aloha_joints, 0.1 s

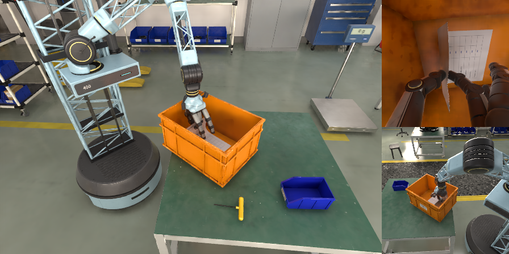R joints -74 57 -51 119 -108 -40 155, 538 304 738, 6 -1 -100, 100 -1 6, 0, tips 0 -10 177, 30 105 171, 0 12 179, -30 105 171. Torso joints 449. Camera 1200 -244 1441, -60 48 -64, 64 77 -3
[-1.296, 0.989, -0.889, 2.084, -1.876, -0.701, 2.697, 0.00, 0.000, -0.010, 0.177, 0.030, 0.105, 0.171, 0.000, 0.012, 0.179, -0.030, 0.105, 0.171, 0.449]

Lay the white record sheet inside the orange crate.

[-1.253, 1.039, -0.827, 2.068, -1.797, -0.670, 2.648, 0.00, 0.000, -0.002, 0.174, 0.030, 0.106, 0.171, 0.000, 0.002, 0.176, -0.030, 0.106, 0.171, 0.449]
